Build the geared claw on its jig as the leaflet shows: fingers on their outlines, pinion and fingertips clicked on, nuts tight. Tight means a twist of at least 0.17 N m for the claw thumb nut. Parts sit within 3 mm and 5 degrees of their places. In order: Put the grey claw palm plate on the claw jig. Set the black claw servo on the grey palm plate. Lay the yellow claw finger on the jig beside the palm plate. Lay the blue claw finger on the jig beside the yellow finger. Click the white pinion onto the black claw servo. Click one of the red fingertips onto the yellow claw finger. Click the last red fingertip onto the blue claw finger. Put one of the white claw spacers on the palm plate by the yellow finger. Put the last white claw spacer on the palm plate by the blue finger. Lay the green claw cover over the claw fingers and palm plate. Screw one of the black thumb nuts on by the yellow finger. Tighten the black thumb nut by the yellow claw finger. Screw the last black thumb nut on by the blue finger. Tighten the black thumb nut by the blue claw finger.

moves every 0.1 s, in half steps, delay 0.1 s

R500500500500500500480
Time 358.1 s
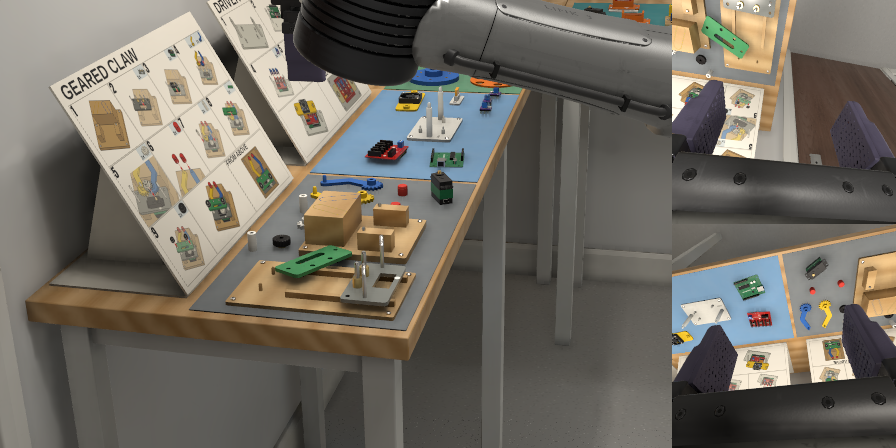C522 R545575648500600500473500404094e618543682 L487573544500600500473500404094e500540464

R496506491500504500500 L499500497
R488514479500512500500 L499500493
R479526456500522500500 L496500485
R469538437500532500500 L494500477
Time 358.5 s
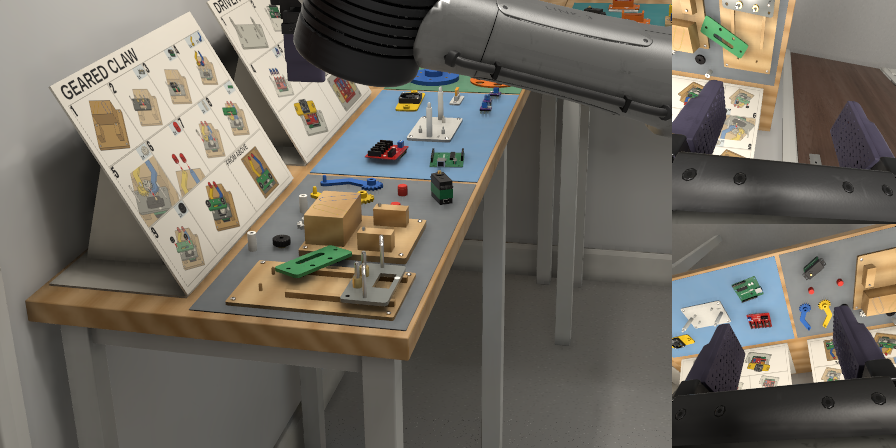C522 R543576646500600500468500405075e617542681 L487573543500600500473500404094e500540463

R460548420500540500500e432462480 L490500466
R456552413500544500500e419460473 L487500458
R455554411500546500500e411462467 L487500454
R453556410499548502500e405468462 L486500448
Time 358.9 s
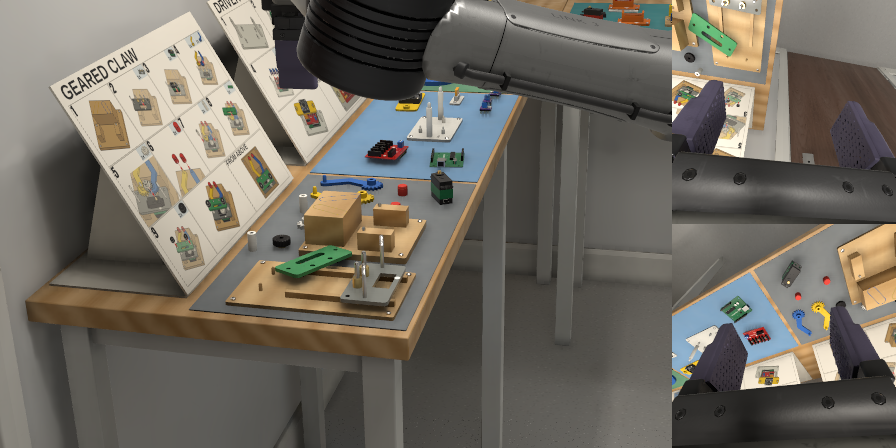C522 R535586630501600500443501418074e604535678 L485573536500600500473500404094e501541458

R453556410499548502500e402472454 L484500443
R454556408499546502500e399478447 L483500440
R454556408499546502500e398486440 L484500438
R453556410499546502500e400490437 L485500437
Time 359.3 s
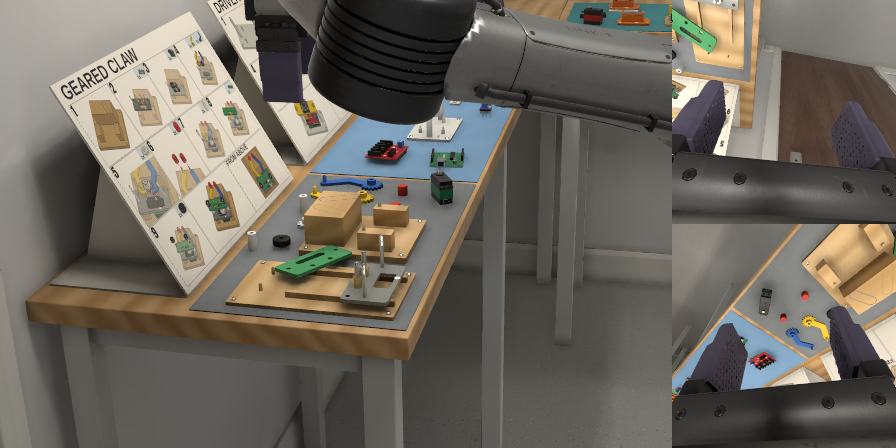C522 R526598611500600500419501441074e583529669 L482573524500600500473500404094e503543448

R455556411500546500500e401498430 L483500436
R453556410500548500500e403502425 L482500437
R453556410499548502500e409510419 L483500440
R453556410499546502500e416514418 L484500443
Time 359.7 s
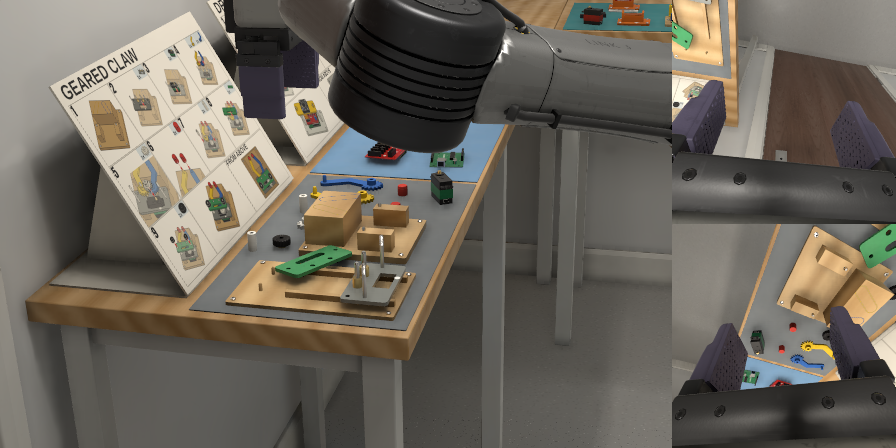C522 R516609593501600501404501471074e563528654 L478573511500600500473500404094e507545438

R453558410499546502500e420522413 L486500446
R453558410499546502500e426526412 L486500451
R454556412499546502500e433530411 L489500459
R455554415499544502500e441534413 L491500464
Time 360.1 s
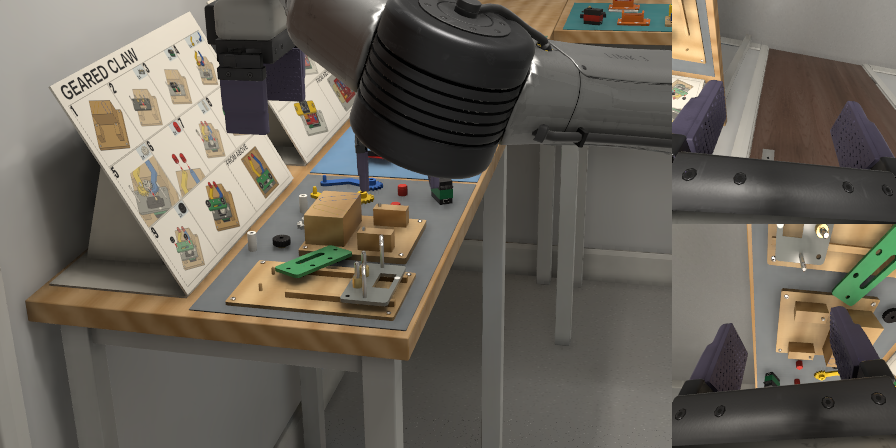C522 R507621575501600500400501503074e546533637 L475573501500600500473500404094e510547431

R461548429499536502500e454534426 L493502474
R474538449500526500500e468528444 L495500482
R485522472500516500500 L497500492
R492510489 L499500497
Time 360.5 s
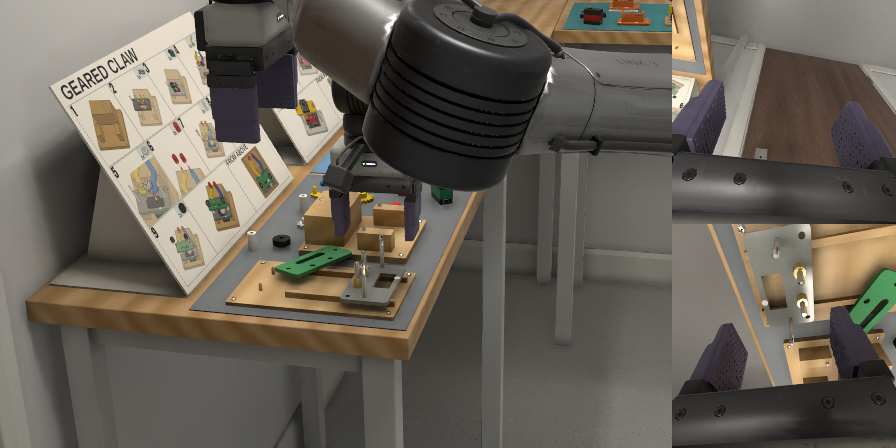C522 R501630562501600500403501526074e536539622 L474573496500600500473500404094e512548427

R496502498499502502500
hold
hold
R499514497
R496536494
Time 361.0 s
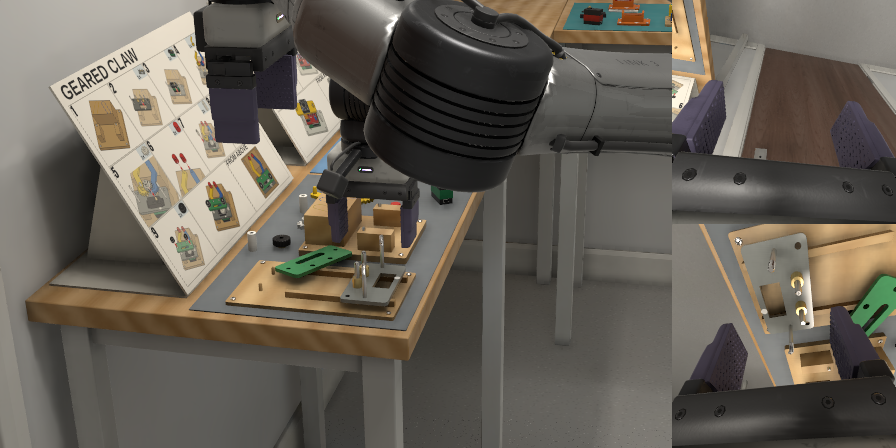C522 R500631561500600500404500528074e535540620 L474573496500600500473500404094e512548427

R497556492
R499560493
R500552496
R498540499
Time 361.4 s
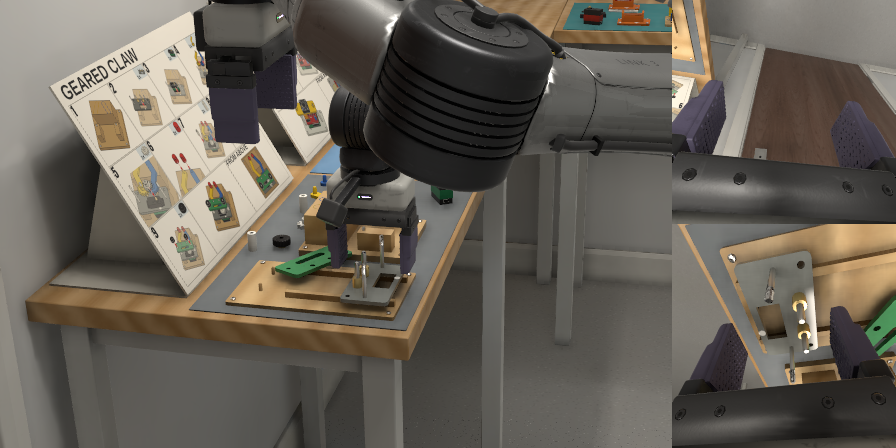C522 R500640560500600500404500528074e532546618 L474573496500600500473500404094e512548427

R499526502
R500512500
hold
R498500499499498502460
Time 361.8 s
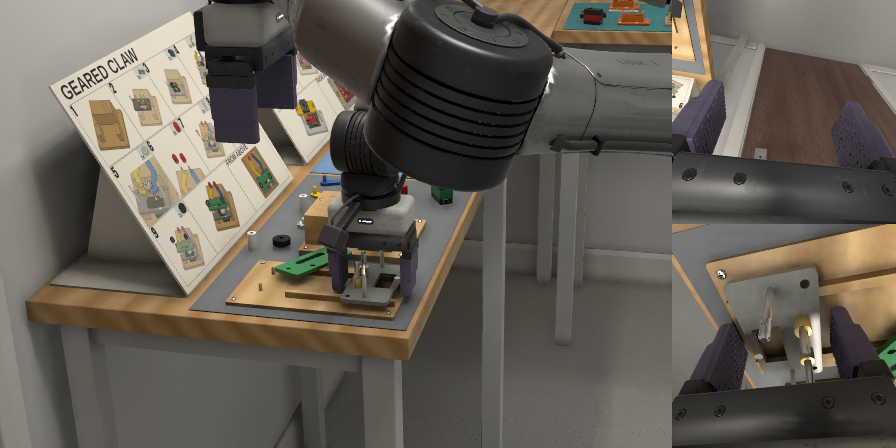C522 R499646560500600500404500528074e531550617 L474573496500600500473500404094e512548427

R500500500499498502460
R500500500500500500460
hold
R500498500500500500460
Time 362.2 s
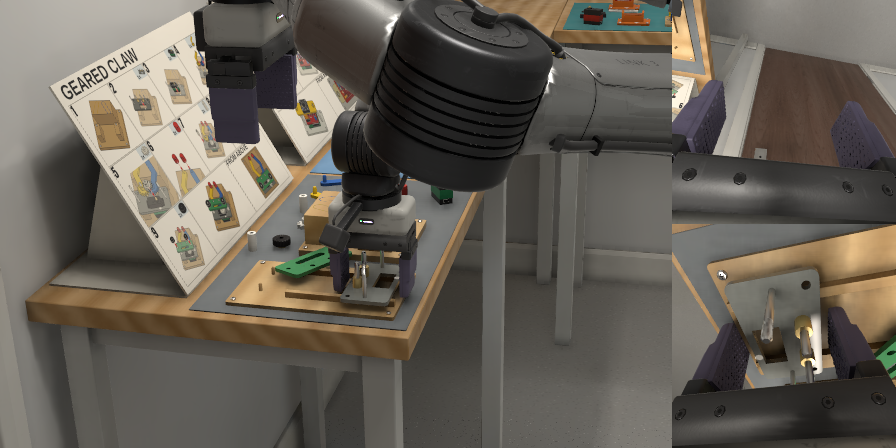C522 R499646560500600499404500527071e531550617 L474573496500600500473500404094e512548427

R500500500500500500460
R500500500500500500490
R500500500500500500490
R500500500500500500490
hold
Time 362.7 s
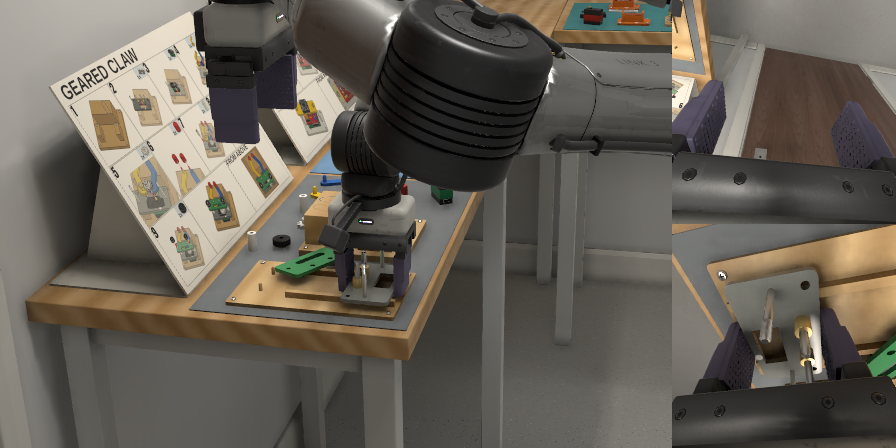C522 R499646560500600500404500527057e531550617 L474573496500600500473500404094e512548427

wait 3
R499486502
R501474507
R504462524
R507462548
R508466573 L500500500
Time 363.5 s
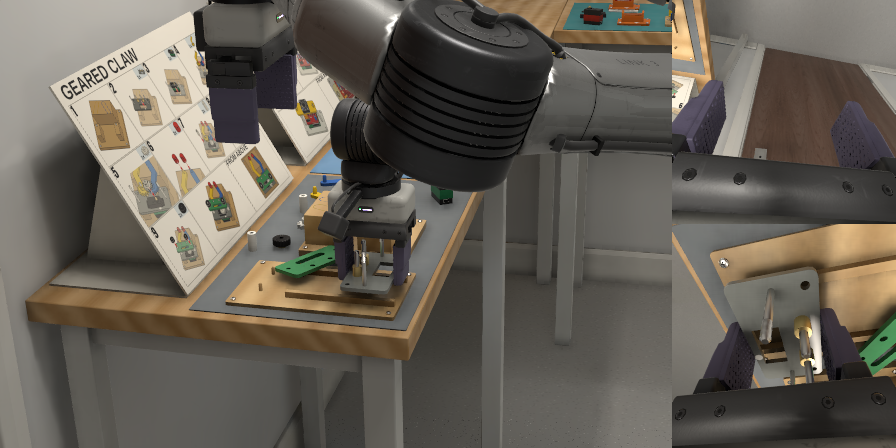C522 R500642561500600500404500527057e532547619 L474573495500600500473500404094e512548427

R513474591e539494588
R514480598
R515486601e549510594
R512494597e552516588
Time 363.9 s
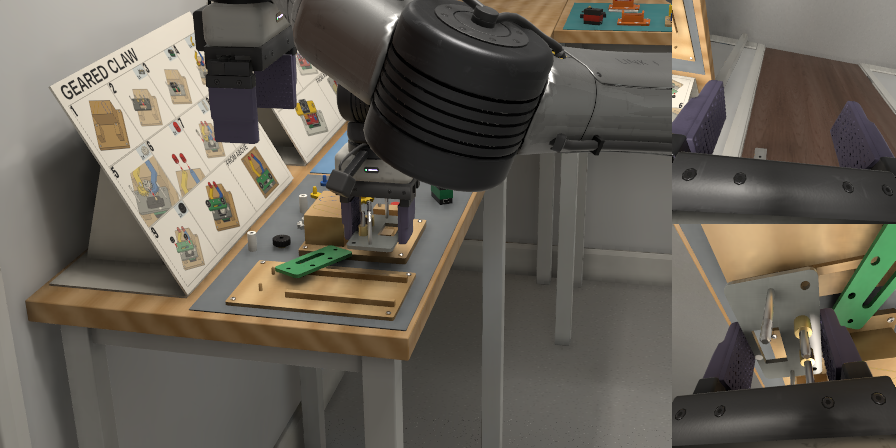C522 R502636576500600499404500527057e540545635 L474573495500600500473500404094e512548427

R513502591e550520579
R510508570e537526556
R507512548e528530543
R502514523e512528521
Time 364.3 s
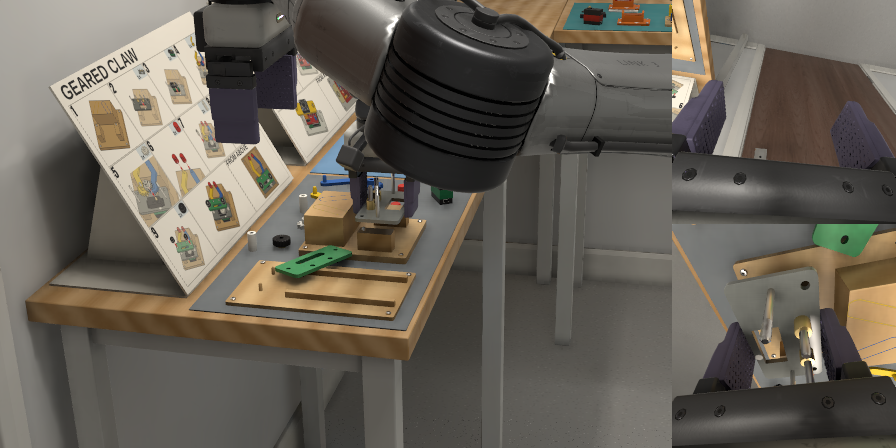C522 R505636596500600499404500527057e550548651 L474573496500600500473500404094e512548427

R501510507
hold
hold
hold
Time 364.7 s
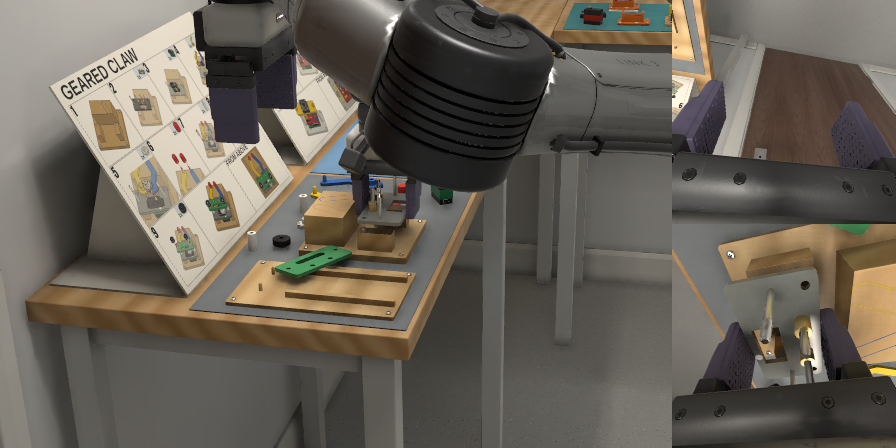C522 R505638599500600500404500527057e552552654 L474573495500600500473500404094e512548427

hold
R497502501
R497506501502500501500
R499508502
R500508500
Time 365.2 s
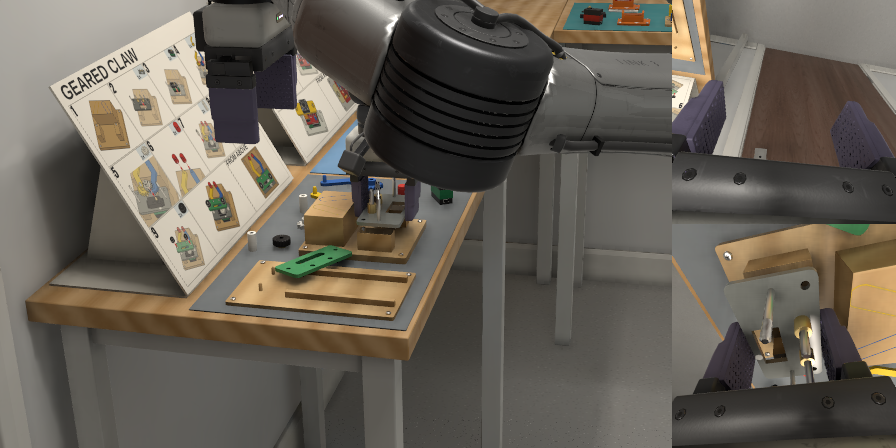C522 R505639600500600500404499527057e551552654 L474573496500600500473500404094e512548427

R500508500
R500508500
R500508500
R500508500500500500510
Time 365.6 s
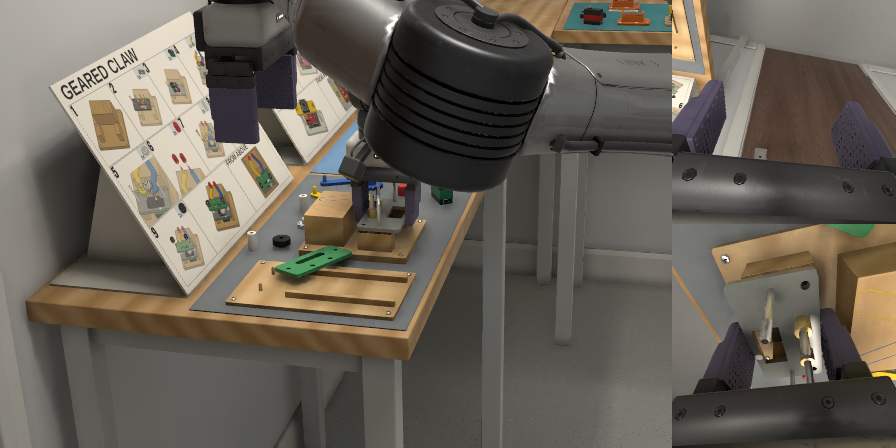C522 R505640600500600500404499527057e551553653 L474573496500600500473500404094e512548427

R500504500500500500507
hold
hold
hold
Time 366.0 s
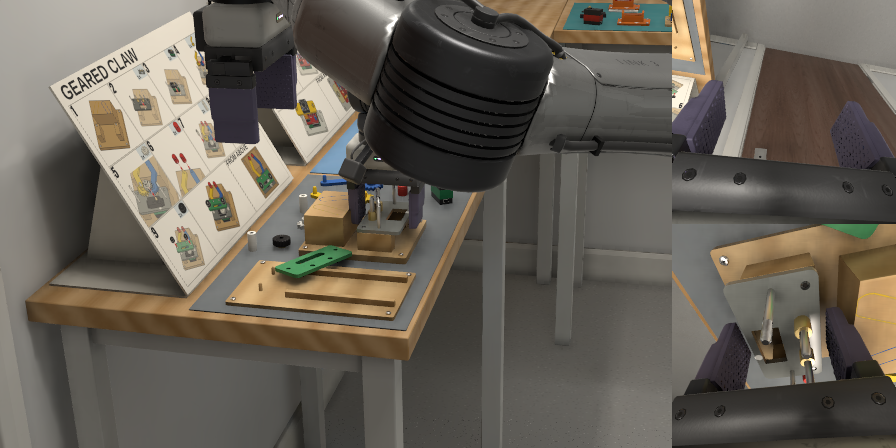C522 R505641600500600500404499527067e551554653 L474573496500600500473500404094e512548427

hold
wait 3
R500486500
R500468500
R500444500
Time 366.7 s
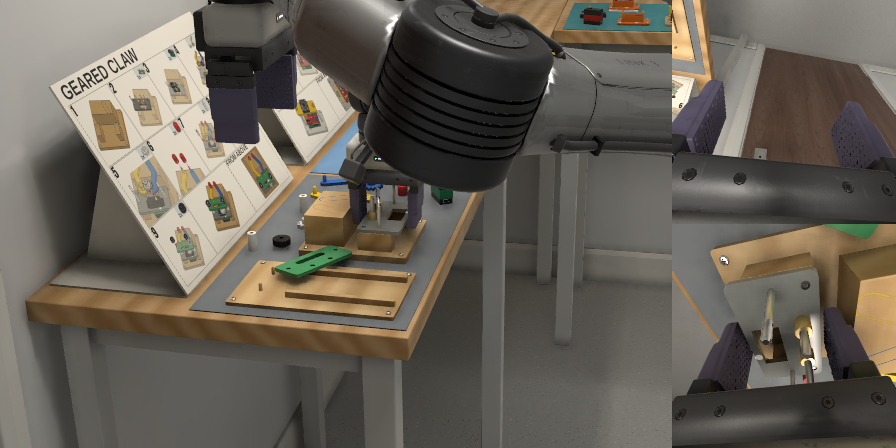C522 R505640600500600500404499527064e551553653 L474573495500600500473500404094e512548427

R504430506500504500500
R522434533500524500500
R540450563500548500492e565464550
R557478584498566499500e579482562
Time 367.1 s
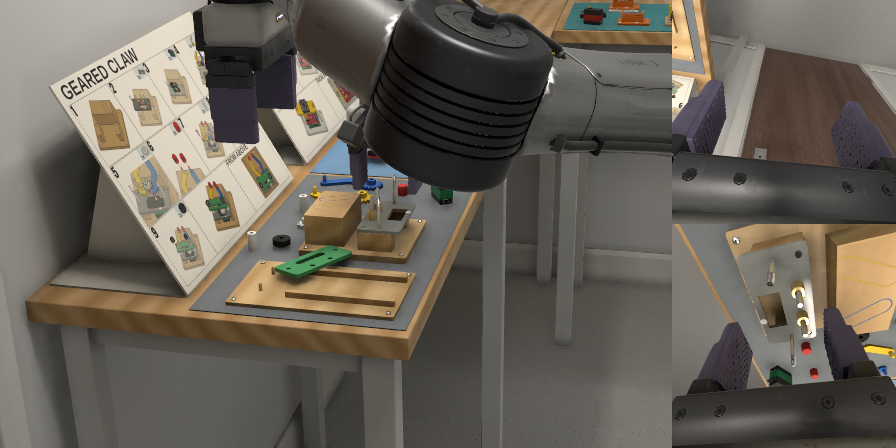C522 R506628602499600500406499533064e556547657 L474573495500600500473500404094e513548427

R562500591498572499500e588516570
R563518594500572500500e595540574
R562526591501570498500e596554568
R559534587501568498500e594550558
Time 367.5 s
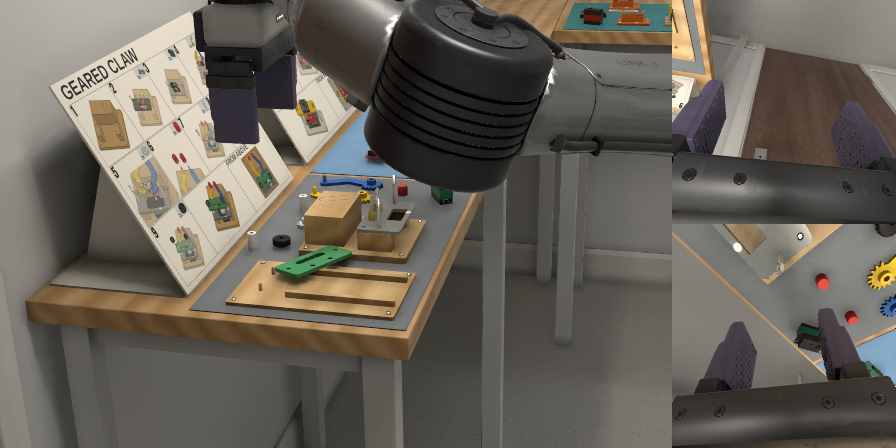C522 R518626620499600500432500573056e574548671 L474573496500600500473500404094e512548427

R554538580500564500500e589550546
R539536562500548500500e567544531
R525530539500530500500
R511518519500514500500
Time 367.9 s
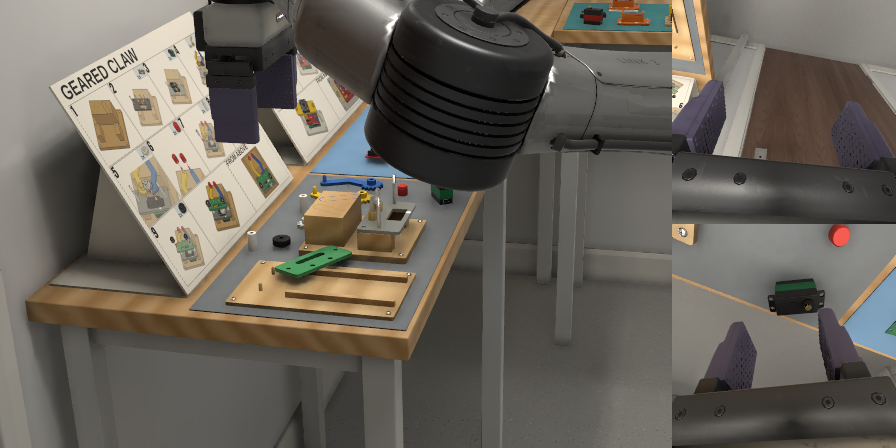C522 R529633636500600500469500595056e591558680 L474573496500600500473500404094e512548427

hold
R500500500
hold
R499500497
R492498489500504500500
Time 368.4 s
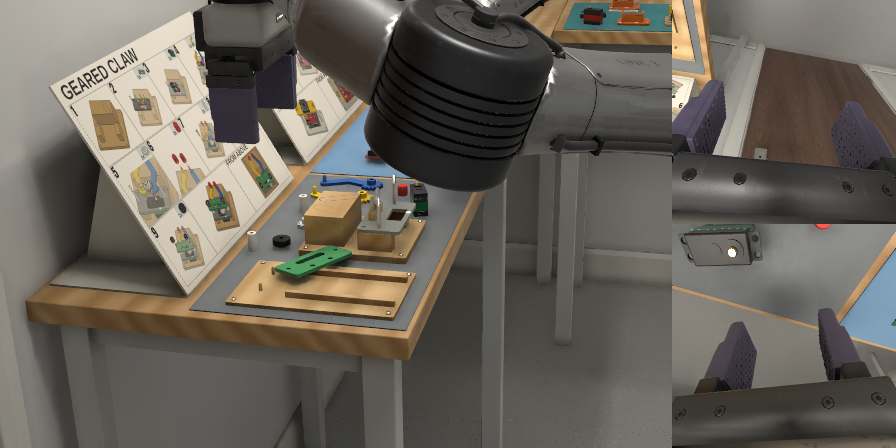C522 R531636638500600500475500597056e594560681 L474573496500600500473500404094e512548427

R482496478500510500500
R470494461500516500500
R462494450500518500500
R466500452500516500500
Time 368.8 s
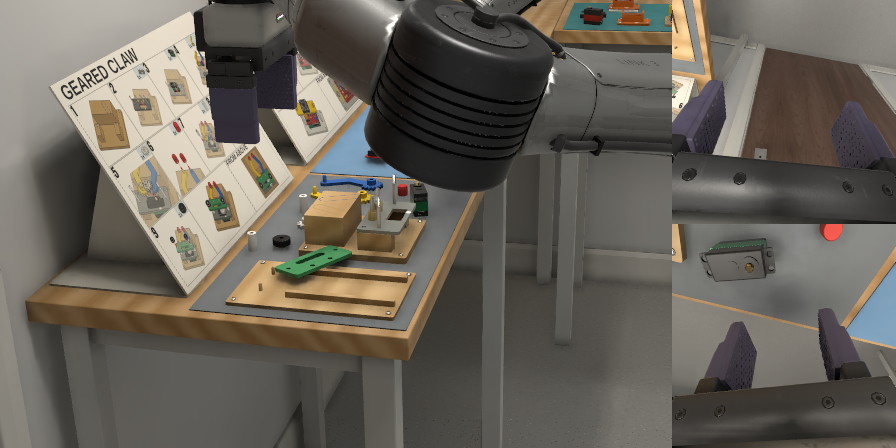C522 R528635634500600500481500598056e589559680 L474573496500600500473500404094e512548427

R475506465500514500500
R487506482
hold
R500502500
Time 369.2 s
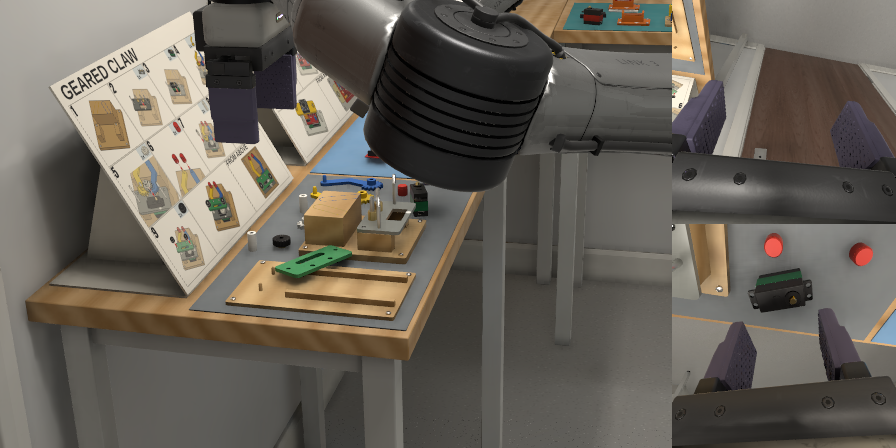C522 R522635626500600500491500600056e580559676 L474573495500600500473500404094e512548427

hold
hold
hold
R493510501
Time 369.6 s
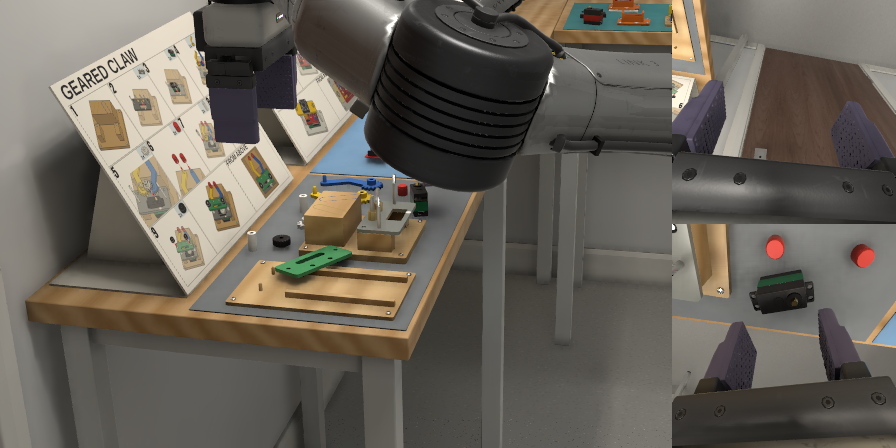C522 R522636626500600500491500600056e580560676 L474573496500600500473500404094e512548427

R486522502
R487528503
R496526500
R500516500
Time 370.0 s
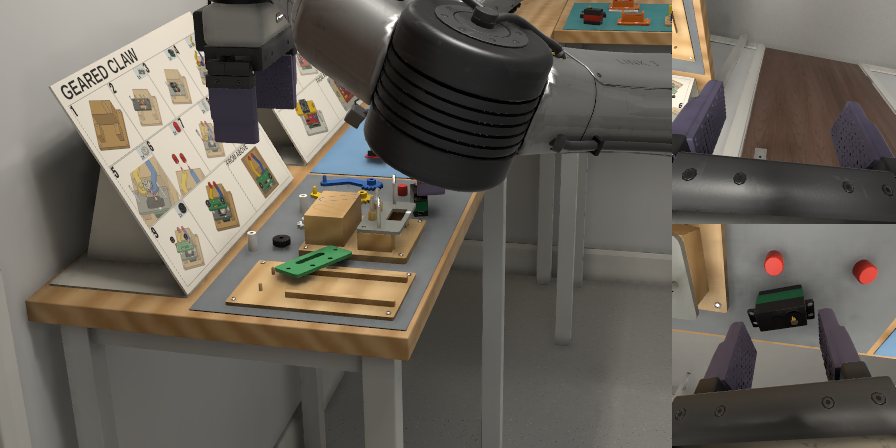C522 R520640627500600500491500600056e578561675 L474573495500600500473500404094e512548427

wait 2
R500498500500500500492
hold
R500500500
hold
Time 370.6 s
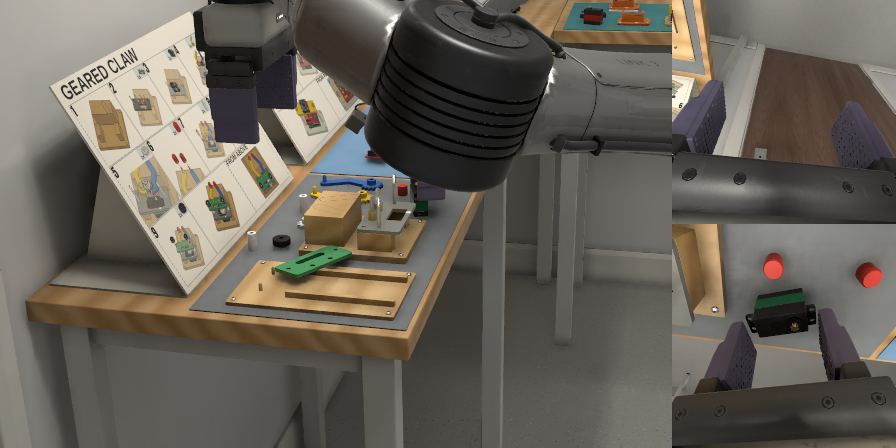C522 R520641626500600500491500600056e577562675 L474573496500600500473500404094e512548427

hold
R500500500500500500492
hold
R500500500500500500492
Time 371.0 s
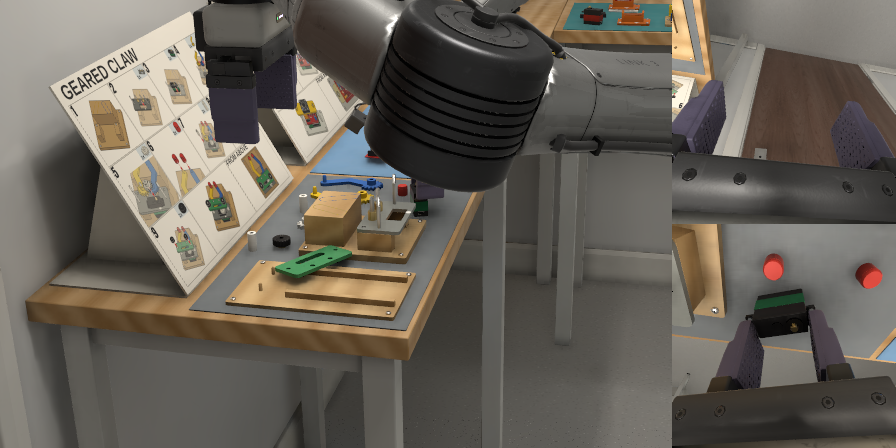C522 R520641626500600500491500600042e577562675 L474573496500600500473500404094e512548427

hold
hold
R500500500500500500492
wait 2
R500486500
R499470497500502500500e501478498
R496448489502506501500
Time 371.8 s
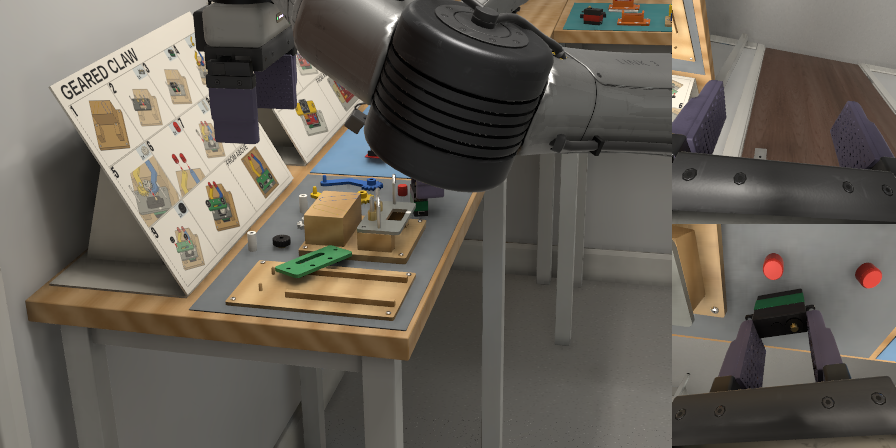C522 R520641626500600500491500600039e578562675 L474573495500600500473500404094e512548427

R493432479504510502500
R487418462503514504500
R485412450504518504500
R482414437505524507500
